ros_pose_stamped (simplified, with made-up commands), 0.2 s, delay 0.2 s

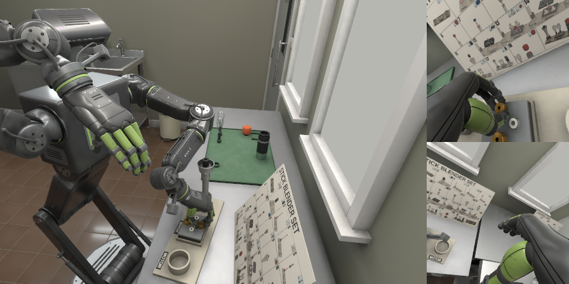R 390 -244 444, 0 0 -100, 100 0 0, 96, tips 15 -12 123, 21 106 124, 4 106 125, -13 107 122, -28 104 102. L 463 -25 59, 0 1 -100, -84 -54 -1, 10, tips 20 -34 123, 23 -61 125, 3 -58 124, -10 -41 57, -21 -41 52. Base. Camera 709 -552 721, -32 80 -51, 92 39 3
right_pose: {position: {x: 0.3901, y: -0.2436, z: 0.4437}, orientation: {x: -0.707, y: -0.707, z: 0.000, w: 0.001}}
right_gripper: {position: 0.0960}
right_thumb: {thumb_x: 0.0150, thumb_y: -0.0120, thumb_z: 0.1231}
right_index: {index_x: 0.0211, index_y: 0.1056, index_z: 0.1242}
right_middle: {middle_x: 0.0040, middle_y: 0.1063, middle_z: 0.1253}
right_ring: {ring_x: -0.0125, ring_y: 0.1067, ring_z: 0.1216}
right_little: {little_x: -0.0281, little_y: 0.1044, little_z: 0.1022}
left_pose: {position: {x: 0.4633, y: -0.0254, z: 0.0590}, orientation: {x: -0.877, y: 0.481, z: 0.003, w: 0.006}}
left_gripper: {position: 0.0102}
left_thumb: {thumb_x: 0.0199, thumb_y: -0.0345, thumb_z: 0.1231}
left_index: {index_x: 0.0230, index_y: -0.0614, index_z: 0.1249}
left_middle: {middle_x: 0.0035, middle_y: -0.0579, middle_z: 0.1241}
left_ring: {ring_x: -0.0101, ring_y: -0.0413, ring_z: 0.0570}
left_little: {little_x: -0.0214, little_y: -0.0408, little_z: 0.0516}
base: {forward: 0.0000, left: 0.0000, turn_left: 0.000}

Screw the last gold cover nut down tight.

right_pose: {position: {x: 0.3910, y: -0.2437, z: 0.4434}, orientation: {x: -0.707, y: -0.707, z: 0.000, w: 0.001}}
left_pose: {position: {x: 0.4642, y: -0.0296, z: 0.0572}, orientation: {x: -0.792, y: 0.611, z: 0.001, w: 0.003}}
left_gripper: {position: 0.0000}
left_thumb: {thumb_x: 0.0120, thumb_y: -0.0596, thumb_z: 0.1121}
left_index: {index_x: 0.0211, index_y: -0.0452, index_z: 0.1189}
left_middle: {middle_x: 0.0051, middle_y: -0.0455, middle_z: 0.1180}
left_ring: {ring_x: -0.0100, ring_y: -0.0422, ring_z: 0.0561}
left_little: {little_x: -0.0212, little_y: -0.0413, little_z: 0.0511}
base: {forward: -0.0001, left: -0.0001, turn_left: 0.000}
